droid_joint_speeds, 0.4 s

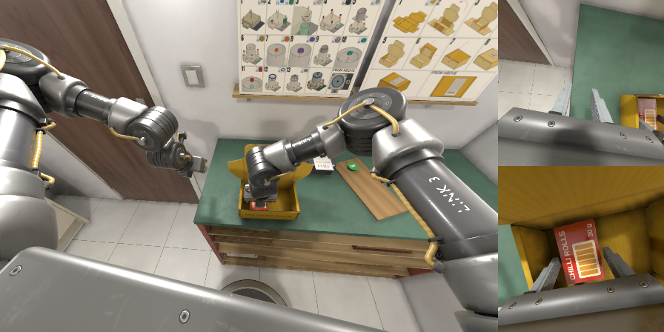R joints 96 -11 -121 101 -61 -17 12, 471 39 35, 29 5 -96, 15 -99 0, 81. L joints 110 41 -126 134 -62 -36 -3, 506 279 138, 51 -1 -86, 0 -100 1, 35. Torso joints 792. Base. Camera 142 15 626, 64 12 -76, 19 -98 0

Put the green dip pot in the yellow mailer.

[0.07, 0.01, 0.05, 0.07, -0.05, 0.04, 0.05, 0.27, 0.00, 0.00, 0.00, 0.00, 0.00, 0.00, 0.00, 0.69, 0.000, 0.000, 0.000, 0.000]
